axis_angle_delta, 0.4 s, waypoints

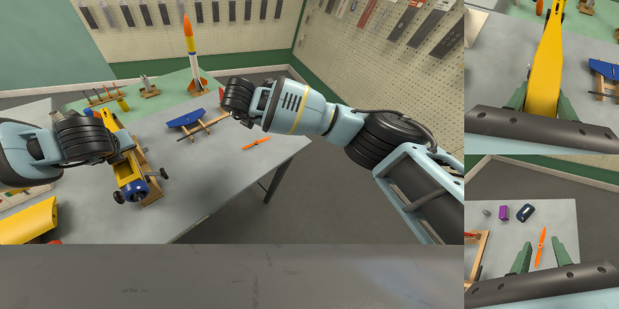R 607 -103 151, 47 -43 -77, -64 -77 4, 40. L 480 350 143, 49 36 -79, 59 -81 0, 51. Base. Head 0 53. Camera 179 0 524, 60 0 -80, 0 -100 0

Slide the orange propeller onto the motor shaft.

right position: 2.5 0.3 -10.4; rotation: 0.04 -0.07 -1.00 23.5
left position: -0.1 0.0 0.0; rotation: 0.44 0.90 0.00 0.1; gripper: 4.1
base: 0.0 0.0 0.0
